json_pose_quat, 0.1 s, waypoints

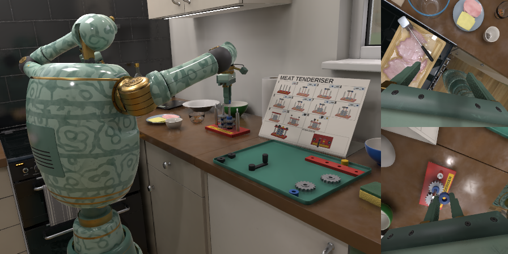R 604 -223 160, -1 0 -100, -97 -25 1, 24. L 336 330 284, 29 0 -96, 0 -100 0, 110. Base. Camera -594 -989 446, 74 61 -27, 62 -78 -6
{"right": {"position": [0.604, -0.223, 0.160], "rotation": [0.004, 0.790, -0.613, -0.006], "gripper": 0.024}, "left": {"position": [0.336, 0.330, 0.284], "rotation": [0.000, -0.989, 0.000, -0.149], "gripper": 0.110}, "base": [0.000, 0.000, 0.000]}

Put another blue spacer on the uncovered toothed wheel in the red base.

{"right": {"position": [0.643, -0.175, 0.155], "rotation": [0.002, 0.797, -0.603, -0.002], "gripper": 0.020}, "left": {"rotation": [0.001, -0.989, 0.001, -0.146]}}
